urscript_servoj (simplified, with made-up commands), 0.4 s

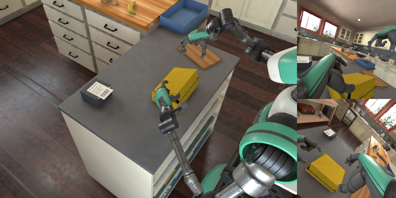R joints 70 34 -35 114 52 -109 40, 493 -130 1144, 0 1 -100, 98 17 0, 70, tips 15 4 124, 24 89 125, 7 89 125, -10 40 66, -21 39 59. L joints 17 31 -20 115 77 -33 17, 500 23 1033, 9 -91 -40, -90 9 -43, 43, tips 15 -7 125, 15 -86 125, 6 -44 75, -10 -40 67, -21 -39 60. Torso joints 276. Base. Camera 125 715 1871, 39 -52 -76, -81 -59 0
right: servoj([1.2222, 0.5981, -0.6057, 1.9945, 0.9084, -1.8972, 0.6959])
right: rq_move(69)
right: set_thumb([0.015, 0.004, 0.124])
right: set_index([0.024, 0.089, 0.125])
right: set_middle([0.007, 0.089, 0.125])
right: set_ring([-0.010, 0.040, 0.066])
right: set_little([-0.021, 0.039, 0.059])
left: servoj([0.3046, 0.5416, -0.3457, 2.0015, 1.3455, -0.5677, 0.2969])
left: rq_move(141)
left: set_thumb([0.015, -0.007, 0.125])
left: set_index([0.015, -0.086, 0.125])
left: set_middle([0.006, -0.044, 0.075])
left: set_ring([-0.010, -0.040, 0.067])
left: set_little([-0.021, -0.039, 0.060])
set_torso([0.276])
set_base([0.000, 0.000, 0.0000])

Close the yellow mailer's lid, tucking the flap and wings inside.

right: servoj([1.2236, 0.5966, -0.6073, 1.9943, 0.9072, -1.8982, 0.6967])
right: set_thumb([0.015, 0.005, 0.124])
left: servoj([0.2363, 0.5222, -0.3349, 1.9413, 1.5485, -0.5107, -0.0336])
left: rq_move(138)
left: set_thumb([0.015, -0.006, 0.125])
left: set_index([0.015, -0.087, 0.125])
left: set_middle([0.006, -0.044, 0.074])
left: set_ring([-0.010, -0.040, 0.066])
set_base([0.000, 0.000, -0.0001])
